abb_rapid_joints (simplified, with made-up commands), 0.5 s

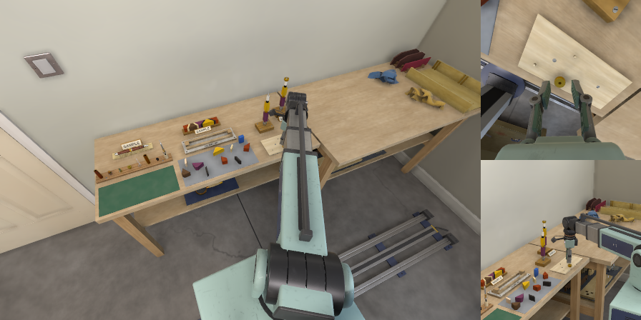R joints 32 85 93 94 2 -84 114, 603 -337 59, 3 2 -100, 56 -83 0, 38. Torso joints 656. Camera 24 141 838, 56 -23 -80, -39 -92 0
MoveAbsJ [31.9,84.7,93.3,94.2,1.6,-83.9,114.0], v10, fine, tool0;
g_MoveTo 38.0;
Set_torso [656.1];

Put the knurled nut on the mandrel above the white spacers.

MoveAbsJ [31.7,83.7,92.6,93.5,-0.3,-83.7,111.8], v30, fine, tool0;
